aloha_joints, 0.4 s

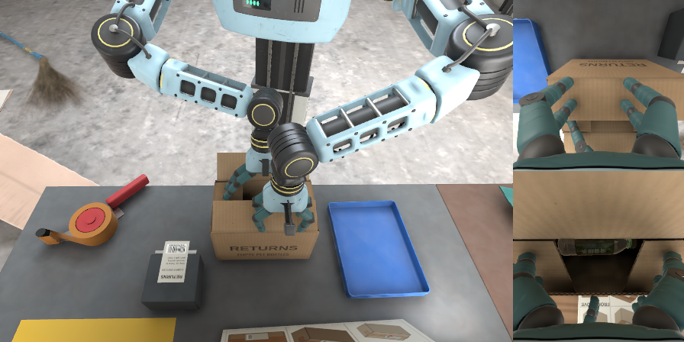R joints 69 11 -102 97 -131 75 170, 412 54 162, 29 8 -95, -27 96 0, 112, tips 19 -87 118, 19 88 117, -19 87 118, -19 -88 117. L joints 84 30 -106 90 -96 71 -13, 484 110 191, 1 0 -100, 26 -97 0, 67, tips 19 41 131, 19 -42 131, -19 -41 131, -19 42 131. Torso joints 840. Base. Camera 781 127 739, -59 -15 -79, -25 97 1
[1.465, 0.522, -1.849, 1.573, -1.678, 1.237, -0.224, 0.60, 0.019, 0.041, 0.131, 0.019, -0.042, 0.131, -0.019, -0.041, 0.131, -0.019, 0.042, 0.131, 1.209, 0.186, -1.772, 1.701, -2.279, 1.302, 2.965, 1.00, 0.019, -0.087, 0.118, 0.019, 0.088, 0.117, -0.019, 0.087, 0.118, -0.019, -0.088, 0.117, 0.840, 0.000, 0.000, 0.000]

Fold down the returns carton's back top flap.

[1.419, 0.580, -1.856, 1.634, -1.719, 1.139, -0.203, 0.60, 0.019, 0.042, 0.131, 0.019, -0.042, 0.131, -0.019, -0.041, 0.131, -0.019, 0.042, 0.131, 1.254, 0.228, -1.677, 1.852, -2.209, 1.443, 2.984, 1.00, 0.019, -0.089, 0.116, 0.019, 0.088, 0.117, -0.019, 0.089, 0.116, -0.019, -0.089, 0.117, 0.840, 0.000, 0.000, 0.000]
